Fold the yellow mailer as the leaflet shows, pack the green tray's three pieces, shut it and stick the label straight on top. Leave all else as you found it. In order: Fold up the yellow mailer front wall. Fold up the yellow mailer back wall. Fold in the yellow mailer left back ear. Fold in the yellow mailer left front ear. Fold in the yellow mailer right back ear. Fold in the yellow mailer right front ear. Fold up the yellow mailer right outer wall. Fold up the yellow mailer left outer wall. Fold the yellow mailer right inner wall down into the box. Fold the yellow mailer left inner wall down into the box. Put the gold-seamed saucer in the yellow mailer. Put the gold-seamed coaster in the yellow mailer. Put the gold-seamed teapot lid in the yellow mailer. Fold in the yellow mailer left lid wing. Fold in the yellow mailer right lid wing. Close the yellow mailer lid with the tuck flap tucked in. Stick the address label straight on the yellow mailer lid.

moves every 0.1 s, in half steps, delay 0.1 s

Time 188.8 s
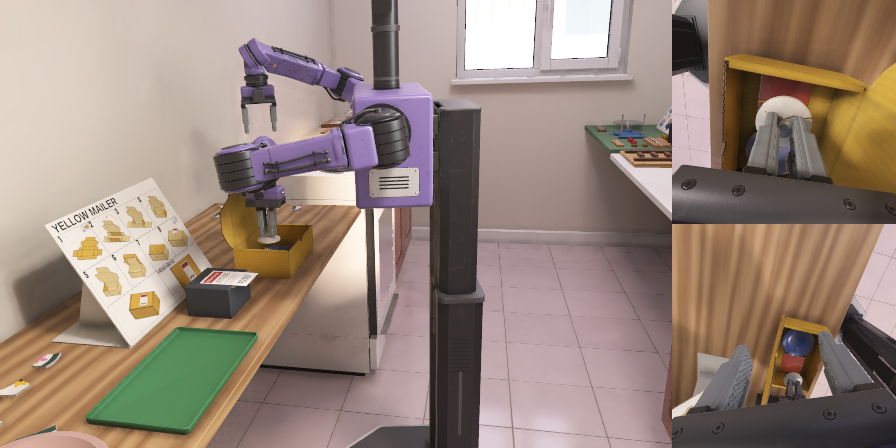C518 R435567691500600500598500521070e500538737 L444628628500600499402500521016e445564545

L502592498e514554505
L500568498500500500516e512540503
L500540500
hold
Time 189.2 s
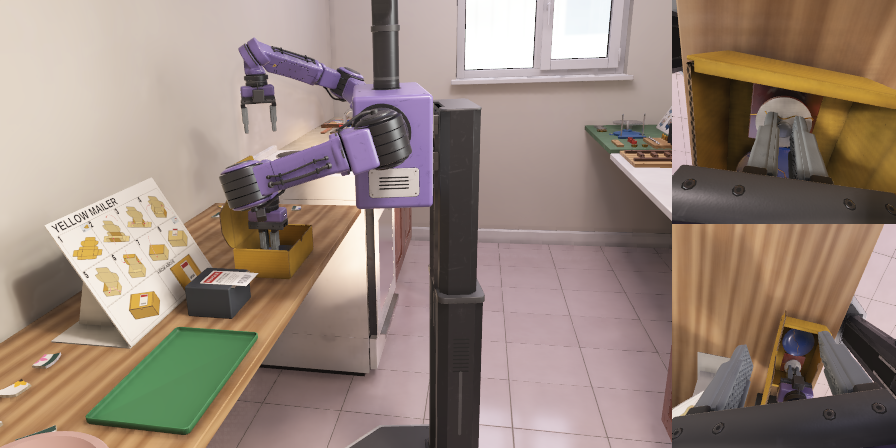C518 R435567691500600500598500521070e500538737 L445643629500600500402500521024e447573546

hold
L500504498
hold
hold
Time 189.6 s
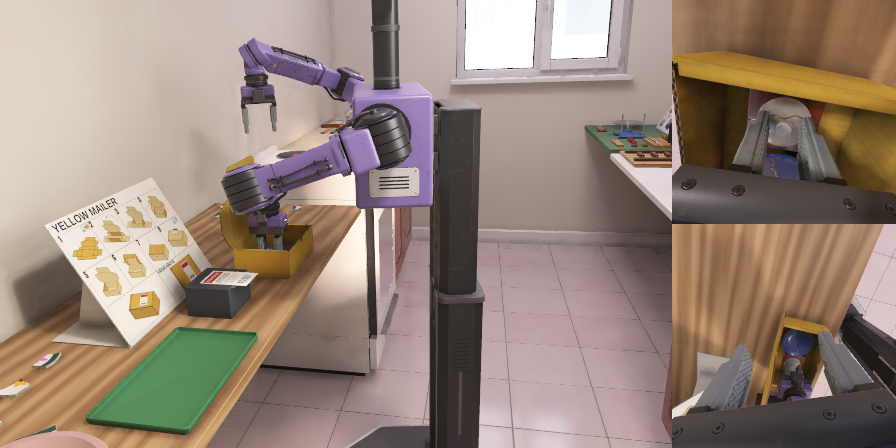C518 R435567691500600500598500521070e500538737 L444645629500600500402500521032e448574547

hold
L500476500
L498450500
L496416500e486452493
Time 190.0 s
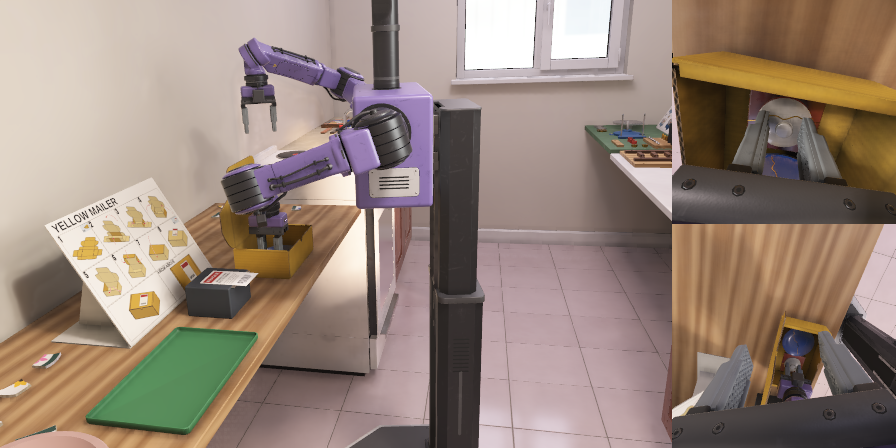C518 R435567691500600500598500521070e500538737 L445645629500600500402500521032e448574546

L496394496e485440489
L501388478504500502500e488440463
L506392452506500506500e493444438
L512412421510500508500
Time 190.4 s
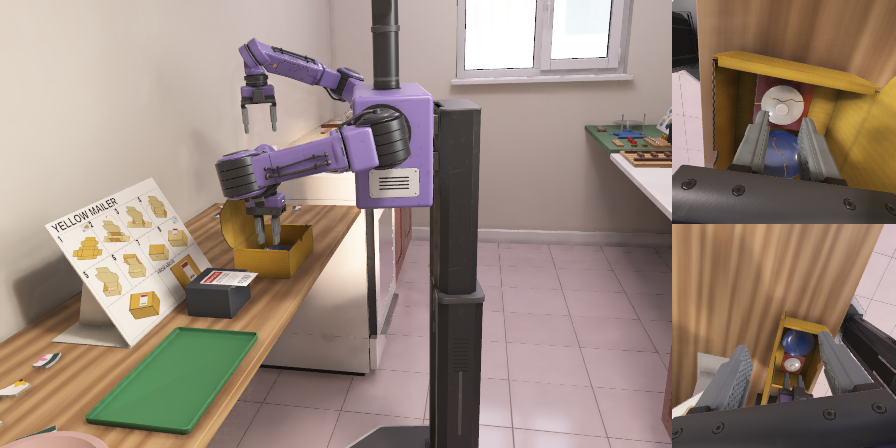C518 R435567691500600500598500521070e500539737 L444630628500600501402499521032e446566545

L517432395511500511500
L520446381513500513500e529474353
L522454377515500513500e546486350
L522462389513500511500
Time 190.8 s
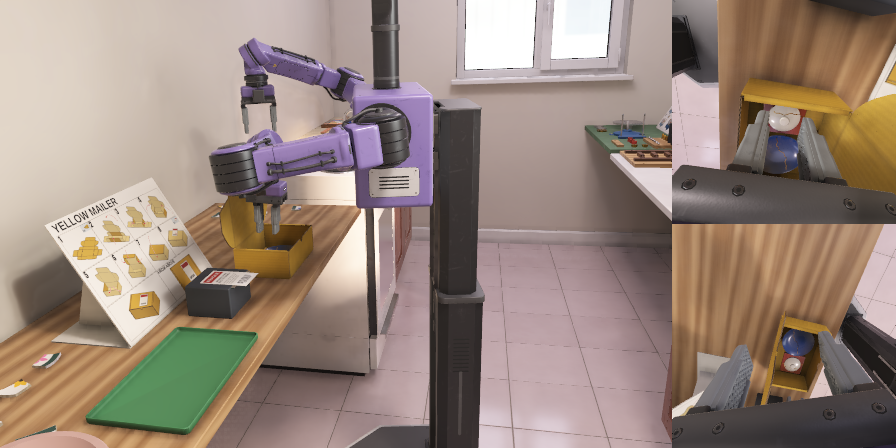C518 R435567691500600500598500521070e500538737 L446619613494600507403492521032e447560528

L519468409512498509500
L513480439
hold
L503496486500500502500
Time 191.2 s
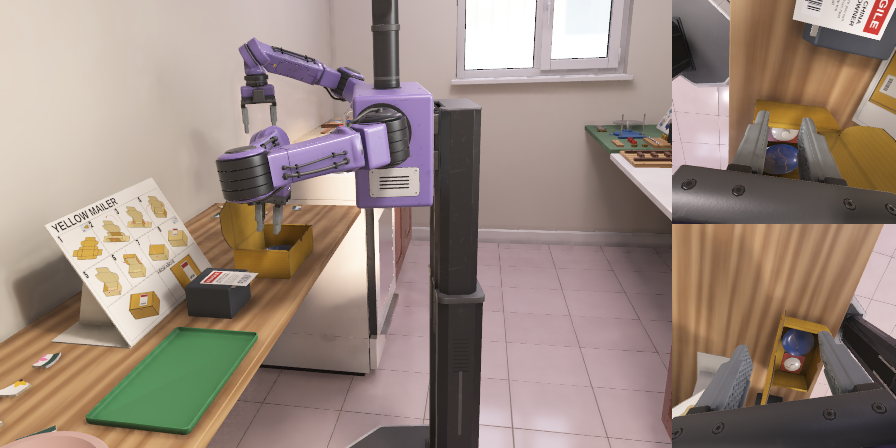C518 R435567691500600500598500521070e500538737 L449614600489598513403486520032e454558509

hold
hold
hold
B499500501
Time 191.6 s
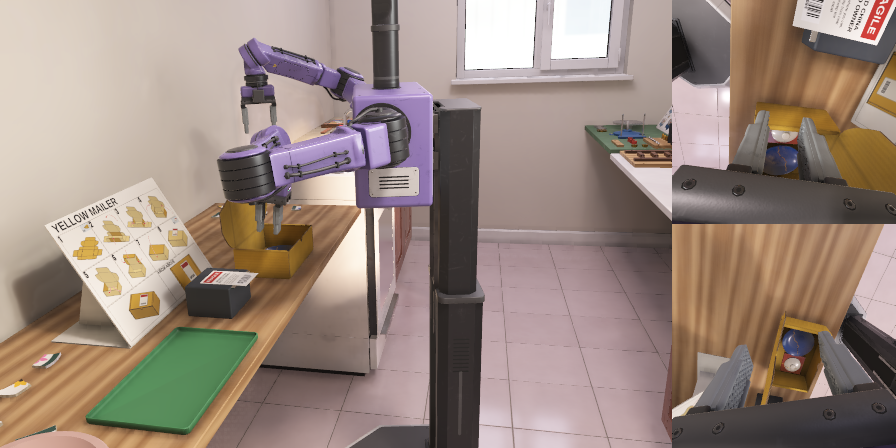C518 R435567691500600500598500521070e500538737 L449614599488598513403486520032e455558507

B493500509
B481500524
L504500498 B466499543
R508496494 B454498558
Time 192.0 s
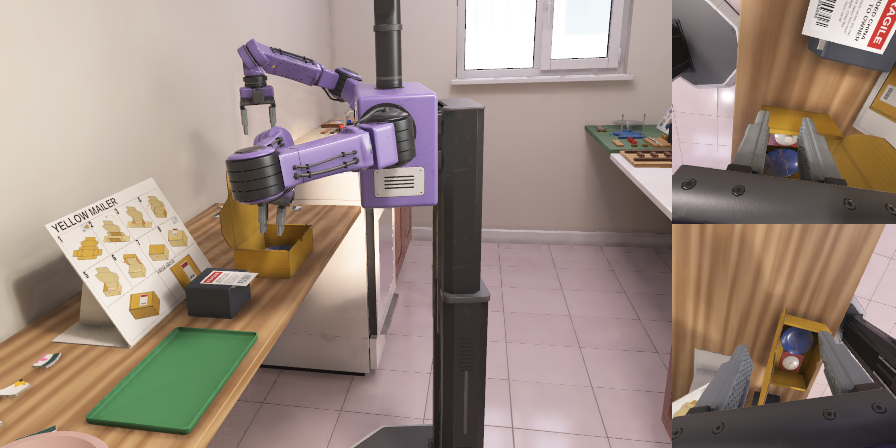C518 R435567688501600500597499525070e500538736 L453614596488599512402487516032e460558506

L512496495 B445497569
B442496572
B443496572
L498500502 B448497564
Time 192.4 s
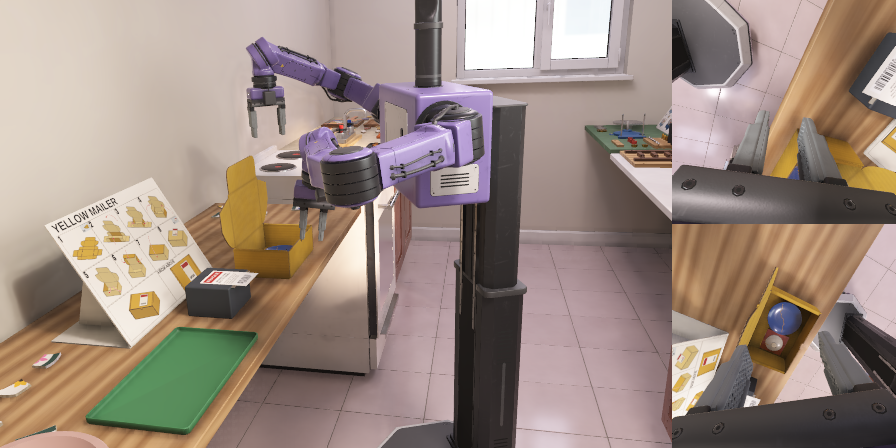C518 R445566667500600501590500543070e498538729 L480614581486598510401486497032e500558495

B457498552
B469499537
R496500502 B484499520
L492502500 B495499500
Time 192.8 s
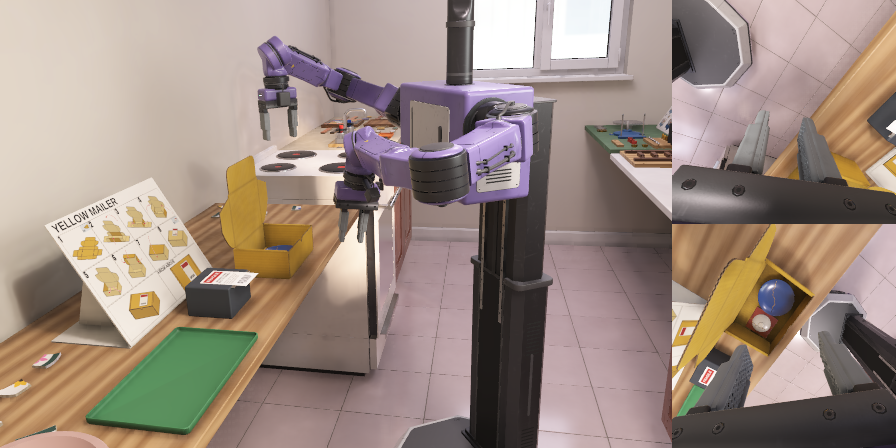C518 R454566656499600500584500555070e497538722 L500614574484598508402485484032e536558491

R492504502 B501499483
B501499467
R502502506 L498500506 B501500453
B500500440
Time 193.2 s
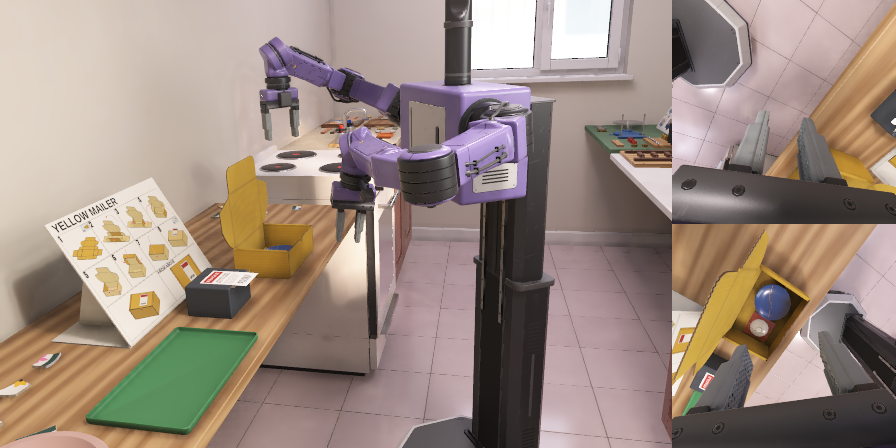C518 R455567662500600501587499550070e502538725 L496614578485598509402486489032e533558493

R506496506 B500500430
B500499424
R498500502 B500499421
B500499421
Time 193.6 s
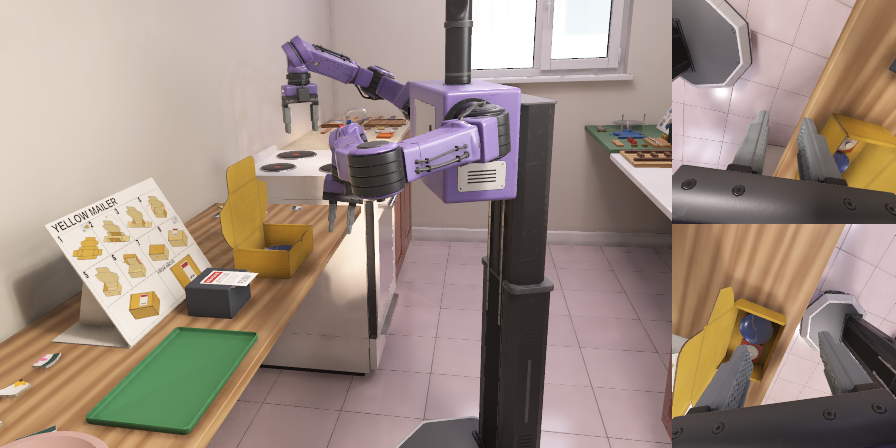C518 R468567686500600500595500532070e524538737 L492614596487598512401486509032e511558504

B500499425
B500499432
B499499442
B499499454
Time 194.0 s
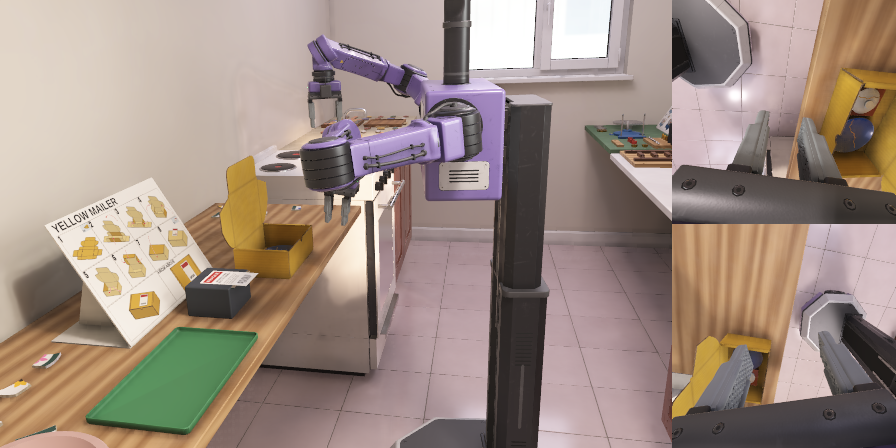C518 R485567707500600500599500512070e551538746 L490614613489598514405486528032e490558520

B500499469
R498500496 B500499485
R496500496 L500500496
hold
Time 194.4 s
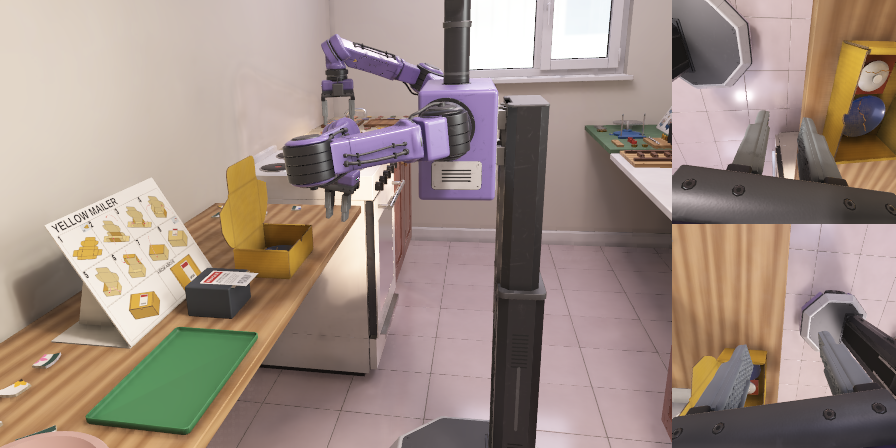C518 R493567714500600500600500504070e565538748 L490614620491598515408486536032e481558529

L500500496
hold
hold
R483502483498502500497 L482494497500498498500 B500500500
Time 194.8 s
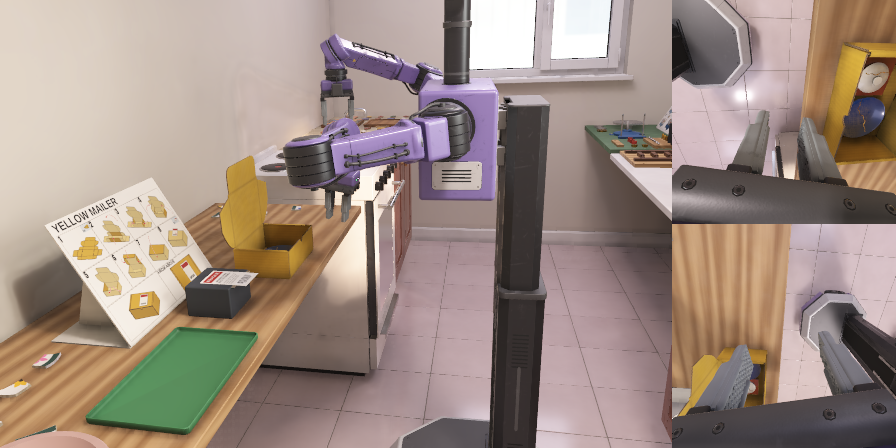C518 R492567713500600500600500505070e564538748 L491614620491598515408486536032e482558529

R464504460496506500494 L460486490502498496500
R439506433494508500500 L431476482502496494500
R420508412492512500497 L407470475504496492503e516496467
R409510399490512499500 L391466472504494492500e516494467
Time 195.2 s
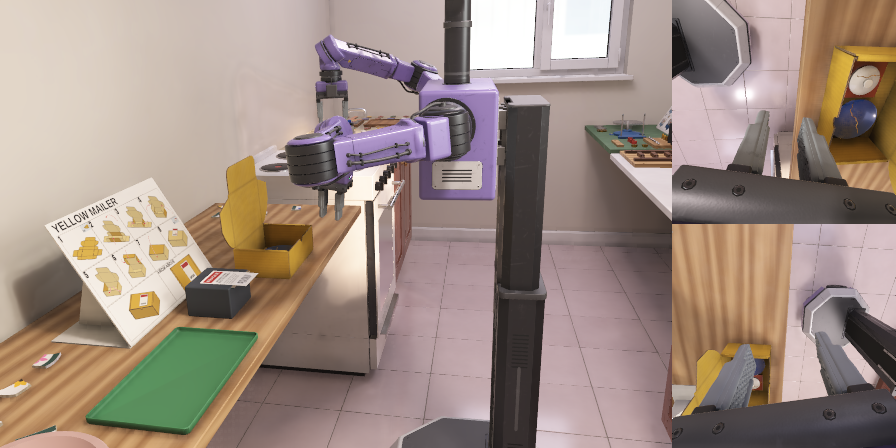C518 R487567708500600499600500502061e560536747 L485612618492599515407487534032e482557527

R403510393490514499496e392470454 L385464470505494490500e511496475
R402510389488514499500 L383462472505494490500e507490486
R402512389488514501496 L381460472505492490503e502488494
R400510387488514501500 L381458472505492490500e500492498
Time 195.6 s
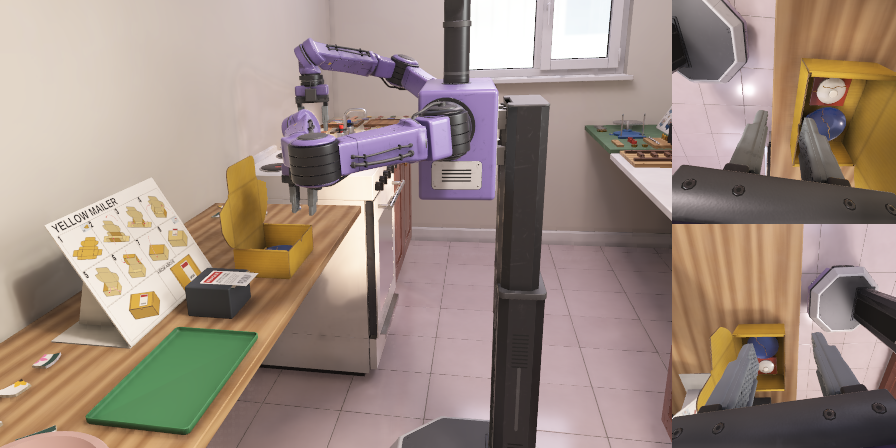C518 R473569692501600494600499495053e544531741 L468607614497598517405492531038e484556522

R400510389488516501497 L381458470504492492500
R400512387488516501500 L381460470504494492500
R400512389488516501496 L381460470504494492503
R400512389488514501500e409502407 L381460472505494490500e484488531
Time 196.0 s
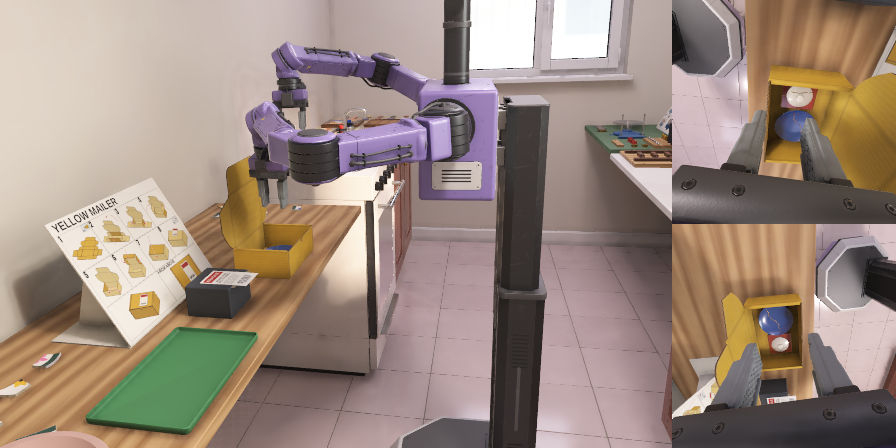C518 R458570676501599488599498488046e529528730 L450601610501598519404496528041e484554523

R399510393488514501500e413508401 L381462472505492490500e482490539
R393512406490512499500e419514394 L383462472504494492500e479490549
R388512428492510500500e426518388 L385462472504494492503e479486555
R392510458496508502500e435520393 L399466475502494494500e481486555
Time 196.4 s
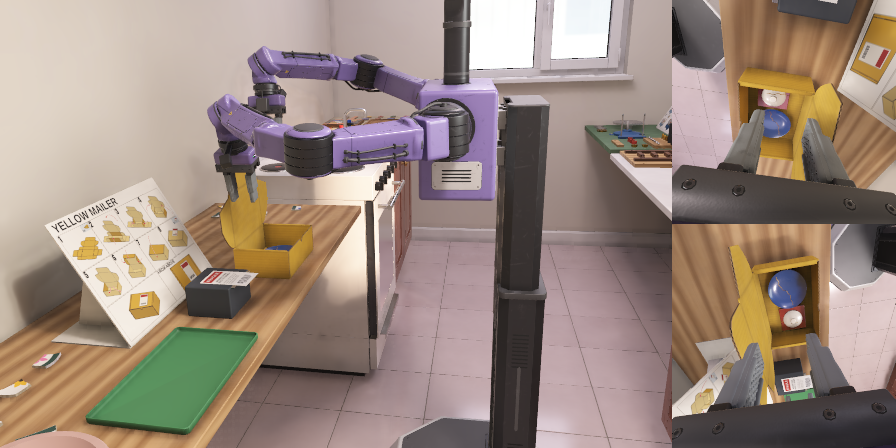C518 R443572661500598483598496481046e515529716 L432595606506598521403500525044e481552528

R409508483498504502497 L419472480502494494500
R438506499500502502497 L447482487
hold
R486500503
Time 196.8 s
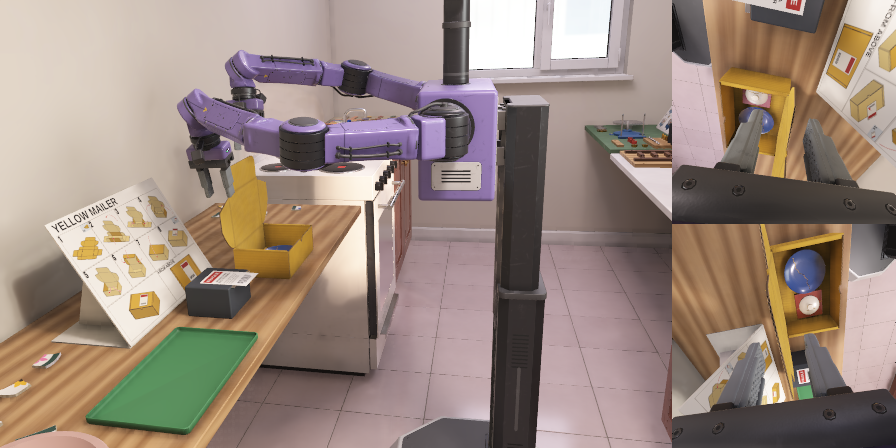C518 R429573657500598481598496479043e506531701 L420591603509597523403504522044e479550536

hold
hold
hold
hold
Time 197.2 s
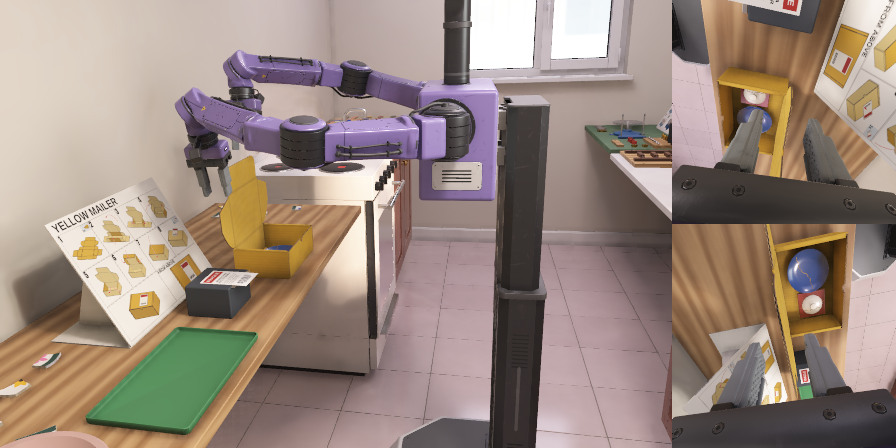C518 R428573658499598482598497479043e505532699 L419590603508597523402503522044e478550537

hold
hold
R502516500506500498495 L497510516500498500497
R502536500512500499487 L494524530
R502558500518500497500 L494546544500498500493
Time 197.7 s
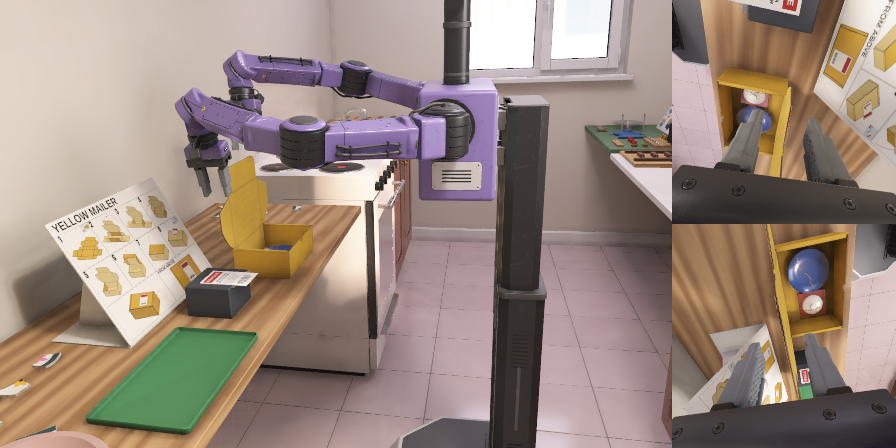C518 R428574658499598482598497479040e505532699 L419591603508597523402503522041e478550537

R502570502522500495494 L496564546500498500485
R502572502524500495500 L500574540500498500500
R502566500522500495500 L503574528e497536518
R502546500516500497500 L505554516
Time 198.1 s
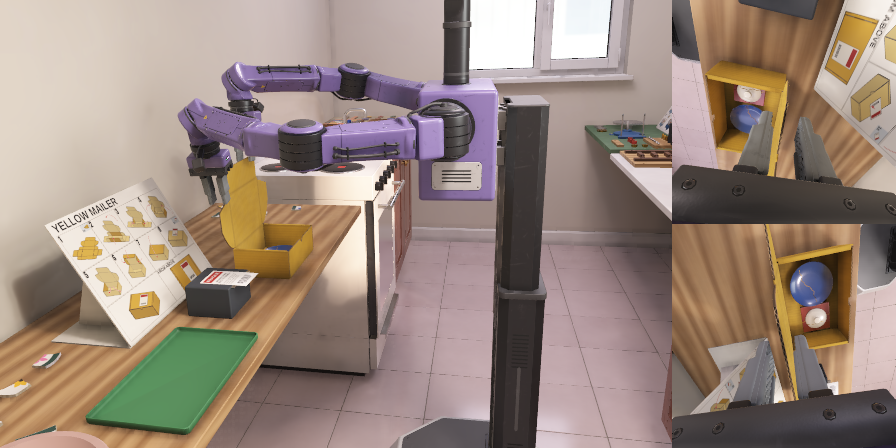C518 R428583658502600492598497478024e504534696 L418598610508597523402504521026e477553542

L504532508
hold
R502504500502500500488 L502504502500500500487
hold
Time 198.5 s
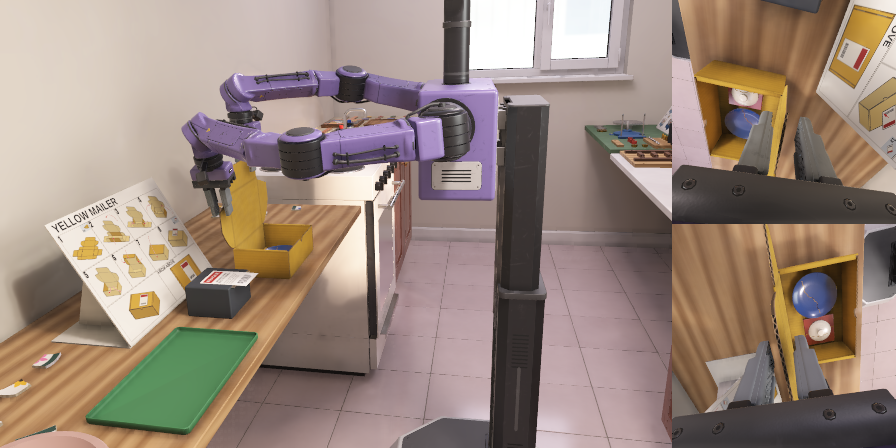C518 R429589658503600499598497478024e503535694 L419605612508597523402503520026e477556543

L500500500
hold
R500500500500500500488 L500500498500500500487
hold
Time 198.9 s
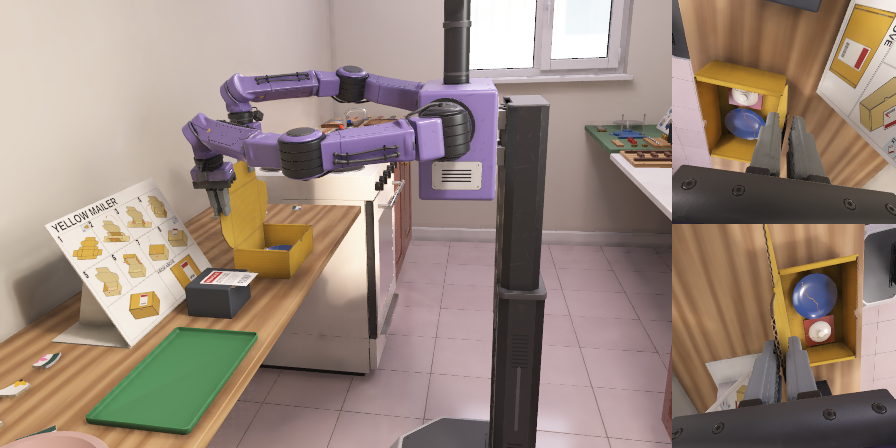C518 R429589658503600499598497478012e503535694 L419605612508597523402504520013e477556544

hold
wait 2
R504500500503500514500e512496535
R506502500506500530500
R510502499510500545500
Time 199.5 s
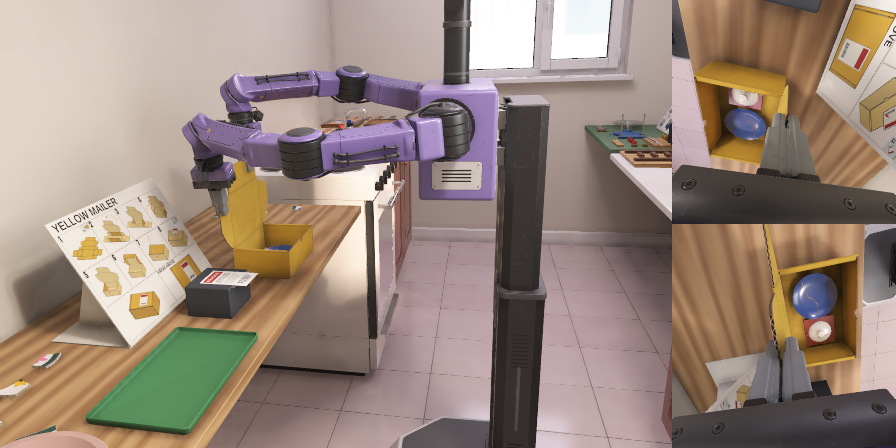C518 R429589658502600500598498478007e503535694 L419605612508597523402503520002e477556543

R514502499511500551500
R514504499511500553500
R514504499511500553500e537482564
R514506499511500553500
